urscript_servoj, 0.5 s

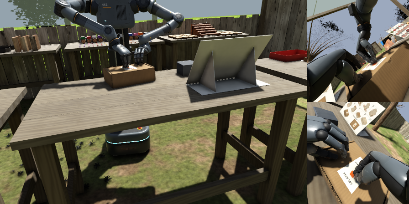R joints 79 40 -99 99 59 -34 50, 550 52 949, -14 1 -99, 72 69 -9, 0, tips 16 40 123, 24 50 124, 6 48 123, -13 51 120. L joints 20 66 -65 127 127 53 -72, 502 127 956, 72 -20 -66, -64 17 -75, 17, tips 17 -32 123, 25 -66 125, 6 -66 124, -14 -66 121. Torso joints 765. Base. Camera 1875 63 1249, -91 10 -39, 13 99 -4
servoj([1.3708, 0.6936, -1.7244, 1.7212, 1.0323, -0.5945, 0.8795]) # right
rq_move(255) # right
set_thumb([0.016, 0.040, 0.123]) # right
set_index([0.024, 0.050, 0.124]) # right
set_middle([0.006, 0.048, 0.123]) # right
set_ring([-0.013, 0.051, 0.120]) # right
servoj([0.3507, 1.1482, -1.1339, 2.2248, 2.2142, 0.9188, -1.2585]) # left
rq_move(210) # left
set_thumb([0.017, -0.032, 0.123]) # left
set_index([0.025, -0.066, 0.125]) # left
set_middle([0.006, -0.066, 0.124]) # left
set_ring([-0.014, -0.066, 0.121]) # left
set_torso([0.765])
set_base([0.000, 0.000, 0.0000])

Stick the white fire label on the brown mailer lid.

servoj([1.4152, 0.5545, -1.7264, 1.4741, 1.2674, -0.5578, 0.6758]) # right
set_thumb([0.017, 0.042, 0.122]) # right
set_index([0.024, 0.050, 0.125]) # right
set_middle([0.006, 0.050, 0.124]) # right
set_ring([-0.013, 0.051, 0.121]) # right
servoj([0.3513, 1.1351, -1.1399, 2.2021, 2.2135, 0.9113, -1.2550]) # left
rq_move(140) # left
set_thumb([0.015, -0.006, 0.124]) # left
set_base([0.000, 0.000, 0.0006])
